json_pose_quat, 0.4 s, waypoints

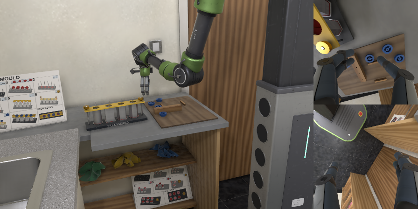R 180 -159 904, 26 16 -95, 72 62 30, 126, tips 0 -75 146, 12 74 147, -12 74 147. L 559 424 988, -1 1 -100, 95 -31 -1, 53, tips 0 36 145, 12 -35 147, -12 -34 146. Base. Camera -814 583 1384, 93 -14 -33, -17 -98 -6
{"right": {"position": [0.180, -0.159, 0.904], "rotation": [0.086, 0.416, 0.896, 0.130], "gripper": 0.126, "thumb": [0.000, -0.075, 0.146], "index": [0.012, 0.074, 0.147], "middle": [-0.012, 0.074, 0.147]}, "left": {"position": [0.559, 0.424, 0.988], "rotation": [0.006, -0.811, -0.585, 0.003], "gripper": 0.053, "thumb": [0.000, 0.036, 0.145], "index": [0.012, -0.035, 0.147], "middle": [-0.012, -0.034, 0.146]}, "base": [0.000, 0.000, 0.000]}

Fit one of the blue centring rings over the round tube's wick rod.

{"left": {"position": [0.644, 0.388, 0.914], "rotation": [0.000, -0.857, -0.515, -0.001], "gripper": 0.054, "index": [0.012, -0.034, 0.147]}}
